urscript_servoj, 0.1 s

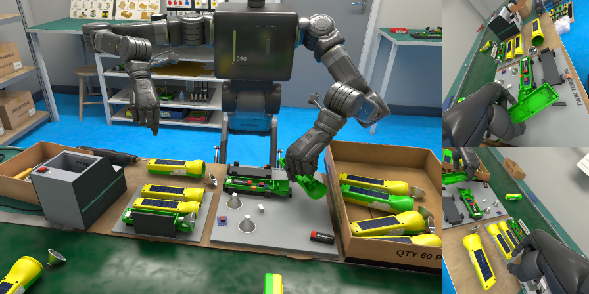R joints 88 73 -81 120 74 -59 26, 461 -266 915, 0 0 -100, 91 42 0, 5, tips 15 33 125, 16 61 126, 6 44 74, -10 40 66, -21 39 60. L joints 52 30 -36 93 63 -86 -27, 527 145 832, 0 12 -99, -42 90 11, 22, tips 15 -20 124, 16 -69 125, 6 -44 66, -10 -40 59, -21 -40 53. Torso joints 232. Camera 1252 2 1322, -86 -9 -50, -10 99 1
servoj([1.5324, 1.2762, -1.4061, 2.0993, 1.2915, -1.0280, 0.4522]) # right
rq_move(242) # right
set_thumb([0.015, 0.033, 0.125]) # right
set_index([0.016, 0.061, 0.126]) # right
set_middle([0.006, 0.044, 0.074]) # right
set_ring([-0.010, 0.040, 0.066]) # right
set_little([-0.021, 0.039, 0.060]) # right
servoj([0.9153, 0.5190, -0.6279, 1.6246, 1.0977, -1.5069, -0.4761]) # left
rq_move(197) # left
set_thumb([0.015, -0.020, 0.124]) # left
set_index([0.016, -0.069, 0.125]) # left
set_middle([0.006, -0.044, 0.066]) # left
set_ring([-0.010, -0.040, 0.059]) # left
set_little([-0.021, -0.040, 0.053]) # left
set_torso([0.232])

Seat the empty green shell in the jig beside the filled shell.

servoj([1.5322, 1.2751, -1.4063, 2.0975, 1.2912, -1.0279, 0.4517]) # right
rq_move(241) # right
servoj([0.8402, 0.4816, -0.6555, 1.8425, 0.8224, -1.5494, 0.0713]) # left
rq_move(237) # left
set_thumb([0.016, -0.037, 0.120]) # left
set_index([0.018, -0.053, 0.120]) # left
set_middle([0.006, -0.044, 0.064]) # left
set_ring([-0.010, -0.041, 0.057]) # left
set_little([-0.021, -0.041, 0.052]) # left
